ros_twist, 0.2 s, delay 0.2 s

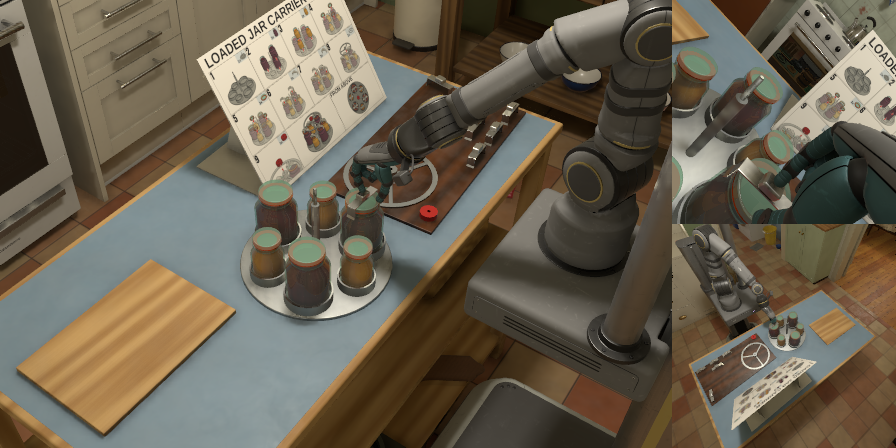R 386 144 945, 2 0 -100, 100 -4 2, 13, tips 13 21 105, 13 57 104, 6 36 63. Base. Camera -148 986 1816, 42 -59 -69, -81 -59 0

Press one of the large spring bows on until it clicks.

twist: {linear: {x: 0.000, y: -0.001, z: 0.004}, angular: {x: 0.00, y: 0.00, z: 0.00}}
gripper: {position: 0.014}
thumb: {thumb_x: 0.000, thumb_y: 0.000, thumb_z: 0.000}
index: {index_x: 0.000, index_y: 0.000, index_z: 0.000}
middle: {middle_x: 0.000, middle_y: 0.000, middle_z: 0.000}
cmd_vel: {linear: {x: 0.000, y: 0.000}, angular: {z: 0.00}}
